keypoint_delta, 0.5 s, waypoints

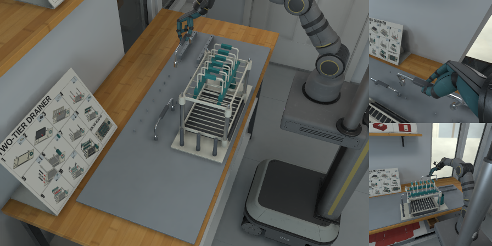R -3 880 1248, -8 81 -59, -92 18 36, 4, tips 13 27 104, 13 50 106, 5 37 53. Base. Camera 1141, 0 74 67, 100 0 0

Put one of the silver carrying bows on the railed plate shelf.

R548429495453504511465500516t501508498i502492497m500500500
